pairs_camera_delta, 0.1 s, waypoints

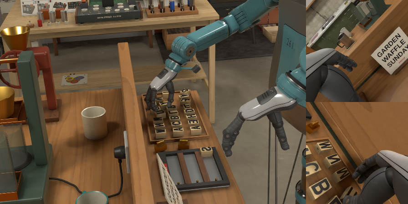R 32 14 1756, 5 89 44, -90 24 -36, 39, tips 15 20 124, 21 74 125, 4 75 125. L 214 91 1013, 5 90 44, 100 -5 0, 96, tips 15 12 123, 21 -106 124, 4 -106 125. Base. Camera 853, -5 -90 -44

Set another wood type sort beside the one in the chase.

R: position x=-8 y=-1 z=+17 rotation rx=+0.0 ry=-1.0 rz=-0.5 grip=-1 thumb thumb_x=+0 thumb_y=+0 thumb_z=+0 index index_x=+0 index_y=+0 index_z=+0 middle middle_x=+0 middle_y=+0 middle_z=+0 | L: position x=+0 y=+0 z=+0 | base forward=+0 left=+0 turn_left=+0.0
